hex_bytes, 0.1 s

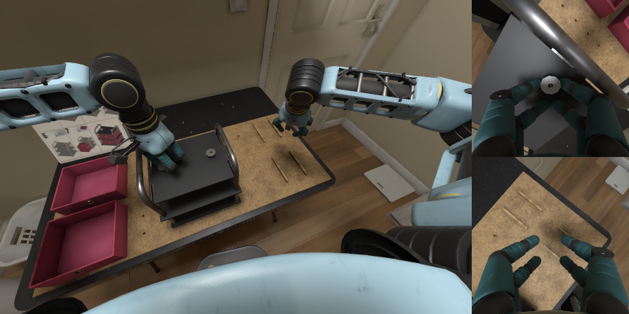R 185 376 389, 20 91 37, 87 0 -48, 30, tips 18 -23 131, 19 23 131, -19 23 131, -19 -23 131. L -183 355 235, 0 100 0, -87 0 49, 22, tips 19 19 130, 19 -19 131, -19 -9 128, -19 10 128. Base. Camera 583, 0 82 58, 100 0 0

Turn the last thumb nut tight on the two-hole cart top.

800800800800800800BB68008008008008008008008008008008008008047CA8048087FFAA5F1180080E8088007D88178007DE81B80082281B800800800
